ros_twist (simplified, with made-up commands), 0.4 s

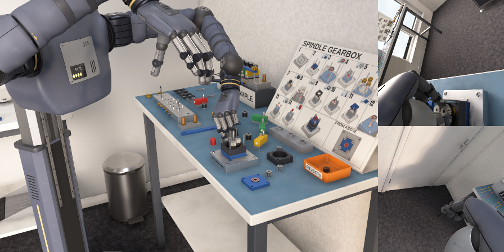R 559 -183 383, 0 0 -100, 100 0 0, 96, tips 15 -12 123, 21 106 124, 4 106 125, -13 107 122, -28 104 102. L 483 197 83, 26 0 -97, 2 100 0, 4, tips 16 -34 124, 15 -61 125, 7 -44 67, -10 -42 59, -22 -40 54. Base. Camera 939 -806 575, -47 80 -38, 87 49 -5

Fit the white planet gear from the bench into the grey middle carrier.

right_twist: {linear: {x: 0.000, y: 0.000, z: 0.000}, angular: {x: 0.00, y: 0.00, z: 0.00}}
right_gripper: {position: 0.096}
right_thumb: {thumb_x: 0.000, thumb_y: 0.000, thumb_z: 0.000}
right_index: {index_x: 0.000, index_y: 0.000, index_z: 0.000}
right_middle: {middle_x: 0.000, middle_y: 0.000, middle_z: 0.000}
right_ring: {ring_x: 0.000, ring_y: 0.000, ring_z: 0.000}
right_little: {little_x: 0.000, little_y: 0.000, little_z: 0.000}
left_twist: {linear: {x: 0.000, y: 0.000, z: -0.008}, angular: {x: 0.00, y: 0.00, z: 0.00}}
left_gripper: {position: 0.000}
left_thumb: {thumb_x: 0.000, thumb_y: 0.000, thumb_z: 0.000}
left_index: {index_x: 0.000, index_y: 0.000, index_z: 0.000}
left_middle: {middle_x: 0.000, middle_y: 0.000, middle_z: 0.000}
left_ring: {ring_x: 0.000, ring_y: 0.000, ring_z: 0.000}
left_little: {little_x: 0.000, little_y: 0.000, little_z: 0.000}
cmd_vel: {linear: {x: 0.000, y: 0.000}, angular: {z: 0.000}}
